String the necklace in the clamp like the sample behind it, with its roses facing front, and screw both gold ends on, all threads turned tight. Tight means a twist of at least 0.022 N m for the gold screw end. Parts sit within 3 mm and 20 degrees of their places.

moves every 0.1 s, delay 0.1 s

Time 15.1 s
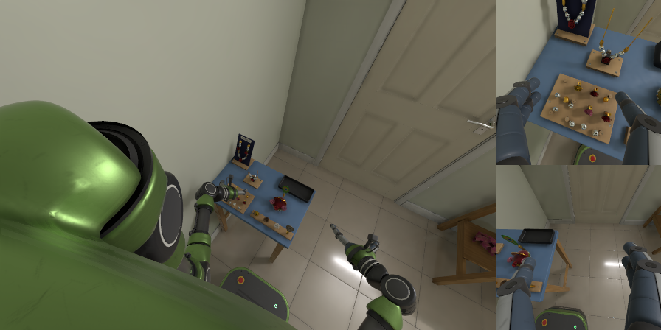C556 R595689296532564570591500459126t500425646i512574647m488574647e529654193 L477730370511576564596508473110t500564646i512437647m488437647e457658258 E532556

L475523515502484515500t500489500i500511500m500511500
L482521511502488511500t500488500i500512500m500512500
L489518506t500488500i500512500m500512500
L495512502t500489500i500512500m500512500
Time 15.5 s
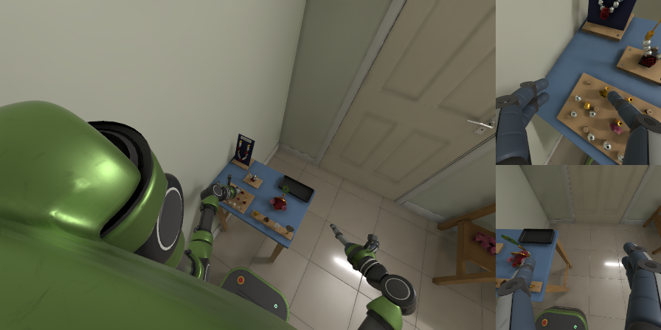C556 R595689296532564570591500459126t500425646i512574647m488574647e529654193 L469738375487575565597524491084t500551646i512450647m488450647e456658261 E532556

L498506500500499501500t500488500i500512500m500512500
Lt500488500i500512500m500512500
Lt500488500i500512500m500512500
Lt500488500i500512500m500512500
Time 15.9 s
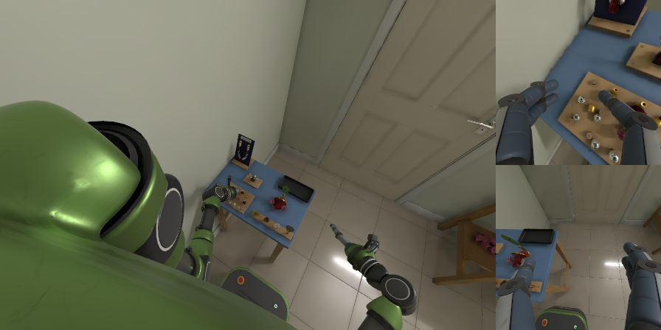C556 R595689296532564570591500459126t500425646i512574647m488574647e529654193 L467741376484574565596527494055t500537646i512464647m488464647e456658262 E532556

Lt500487500i500512500m500512500
Lt500497499i500503499m500503499
Lt500487496i500510497m500510497
Lt500497500i500503500m500503500
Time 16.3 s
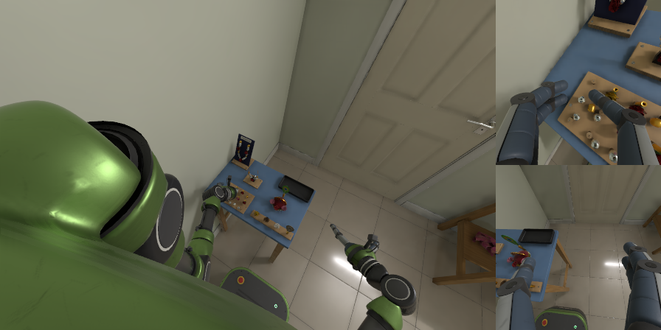C556 R595689296532564570591500459126t500425646i512574647m488574647e529654193 L467741376483574565596527494029t500523646i512477647m488477647e456658262 E532556

Lt500488496i500509498m500509498
Lt500501502i500500502m500500502
Lt500496499i500503499m500503499
L500502500t500504502i500499501m500499501
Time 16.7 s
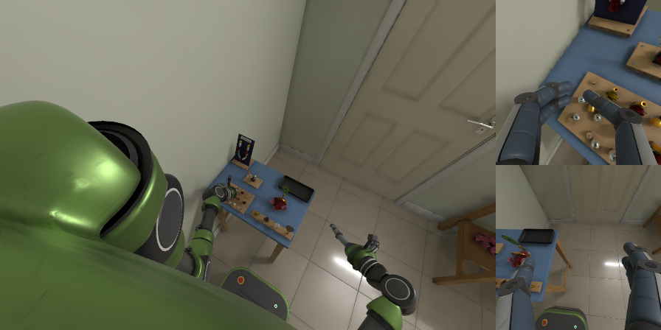C556 R595689296532564570591500459126t500425646i512574647m488574647e529654193 L467741376483574565596527494016t500516644i512483646m488483646e456658262 E532556

L501508500
L501513500i500499501m500499501
L501516500
L500515500
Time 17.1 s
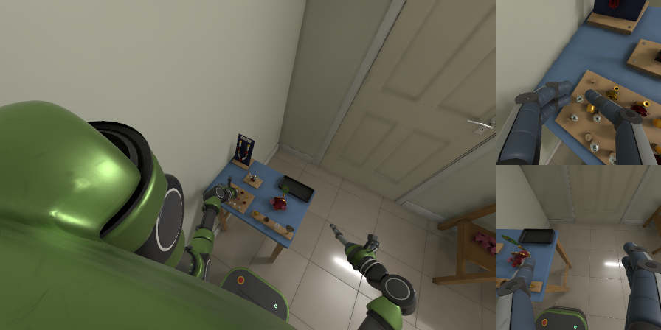C556 R595689296532564570591500459126t500425646i512574647m488574647e529654193 L468744376483574565596527494019t500519645i512482646m488482646e456658264 E532556

L500513500
L500509499
L500506499
hold
